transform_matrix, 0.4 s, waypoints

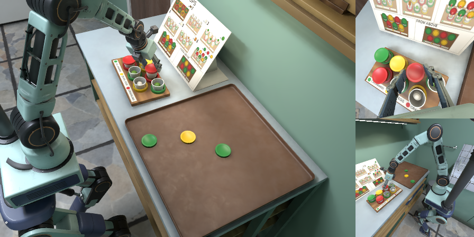R 505 272 98, 35 27 -90, 61 -79 0, 58. Base. Camera 135 -652 918, 31 57 -76, 89 -45 4
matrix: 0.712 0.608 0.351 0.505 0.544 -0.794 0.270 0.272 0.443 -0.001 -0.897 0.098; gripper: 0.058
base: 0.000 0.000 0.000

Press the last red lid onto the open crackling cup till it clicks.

matrix: 0.718 0.601 0.351 0.504 0.538 -0.799 0.268 0.273 0.442 -0.004 -0.897 0.081; gripper: 0.068
